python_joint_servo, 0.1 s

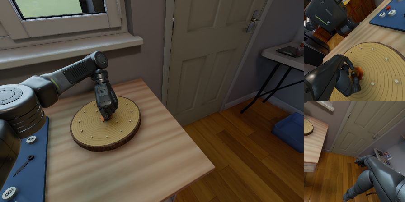R joints 168 81 -89 114 -72 115 -142, 300 -379 361, 0 0 -100, 100 0 0, 96, tips 15 -12 123, 21 106 124, 4 106 125, -13 107 122, -28 104 102. L joints 103 20 -100 38 124 -113 -135, 576 218 35, 0 0 -100, 91 41 0, 13, tips 18 -27 107, 18 -66 109, 7 -45 63, -10 -43 55, -22 -42 51. Torso joints 158. Base. Head 3 29. Camera 187 3 463, 75 5 -65, 5 -100 -1
right.servo_j([2.940, 1.411, -1.546, 1.994, -1.255, 2.016, -2.483])
right.gripper.move(0.096)
right.move_thumb(0.015, -0.012, 0.123)
right.move_index(0.021, 0.106, 0.124)
right.move_middle(0.004, 0.106, 0.125)
right.move_ring(-0.013, 0.107, 0.122)
right.move_little(-0.028, 0.104, 0.102)
left.servo_j([1.806, 0.356, -1.750, 0.664, 2.170, -1.965, -2.349])
left.gripper.move(0.013)
left.move_thumb(0.018, -0.027, 0.107)
left.move_index(0.018, -0.066, 0.109)
left.move_middle(0.007, -0.045, 0.063)
left.move_ring(-0.010, -0.043, 0.055)
left.move_little(-0.022, -0.042, 0.051)
torso.move(0.158)
base.move(0.000, 0.000, 0.000)
head.move(0.052, 0.510)

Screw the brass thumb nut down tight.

left.servo_j([1.804, 0.367, -1.739, 0.667, 2.181, -1.950, -2.303])
left.gripper.move(0.018)
left.move_thumb(0.017, -0.023, 0.106)
left.move_index(0.017, -0.069, 0.108)
left.move_middle(0.007, -0.044, 0.063)
left.move_ring(-0.010, -0.043, 0.056)
left.move_little(-0.021, -0.041, 0.051)
head.move(0.053, 0.509)
